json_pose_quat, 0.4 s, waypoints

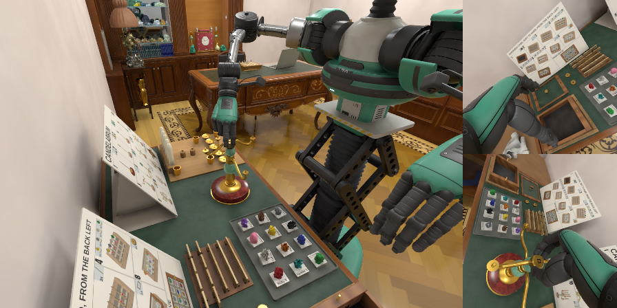R 468 -59 213, 0 -1 -100, 49 87 -1, 21, tips 15 30 124, 24 65 125, 5 66 125, -10 43 56, -22 42 51. L 395 430 315, 0 1 -100, -100 0 0, 96, tips 15 12 123, 21 -106 124, 4 -106 125, -13 -107 122, -28 -104 102. Base. Camera 734 544 579, -34 -77 -53, -91 41 0
{"right": {"position": [0.468, -0.059, 0.213], "rotation": [0.003, 0.254, 0.967, -0.003], "gripper": 0.021, "thumb": [0.015, 0.030, 0.124], "index": [0.024, 0.065, 0.125], "middle": [0.005, 0.066, 0.125], "ring": [-0.010, 0.043, 0.056], "little": [-0.022, 0.042, 0.051]}, "left": {"position": [0.395, 0.430, 0.315], "rotation": [0.002, -0.706, 0.708, 0.003], "gripper": 0.096, "thumb": [0.015, 0.012, 0.123], "index": [0.021, -0.106, 0.124], "middle": [0.004, -0.106, 0.125], "ring": [-0.013, -0.107, 0.122], "little": [-0.028, -0.104, 0.102]}, "base": [0.000, 0.000, 0.000]}

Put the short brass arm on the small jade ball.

{"right": {"position": [0.467, -0.059, 0.204], "gripper": 0.006, "thumb": [0.018, 0.059, 0.112], "index": [0.022, 0.050, 0.120], "middle": [0.005, 0.051, 0.119], "little": [-0.021, 0.041, 0.052]}}
